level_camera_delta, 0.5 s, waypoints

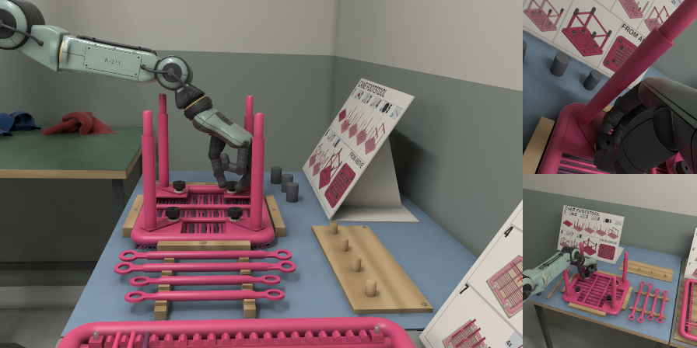R -55 316 1082, 0 100 0, 98 0 -19, 21, tips 20 36 150, 31 77 150, 8 75 151, -14 48 80. Base. Camera 372, 1 27 96, 100 -3 0

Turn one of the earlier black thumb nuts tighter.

R500501501500548500481t503531488i498482494m499485492r500500494 B500500500
